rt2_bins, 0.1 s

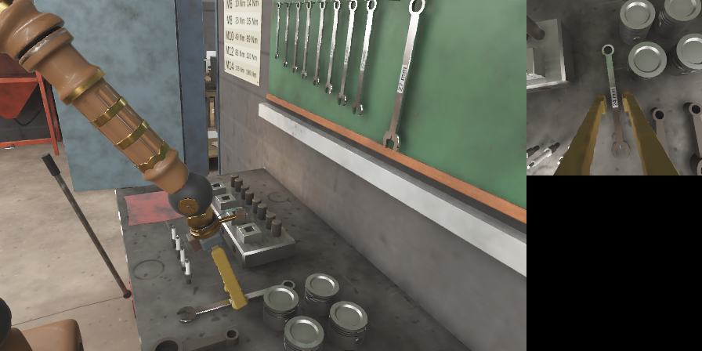R 594 -99 38, 32 0 -95, -2 -100 0, 42. Camera 345 -759 689, 39 82 -41, 91 -42 4

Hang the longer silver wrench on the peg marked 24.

0 128 128 126 128 128 128 178
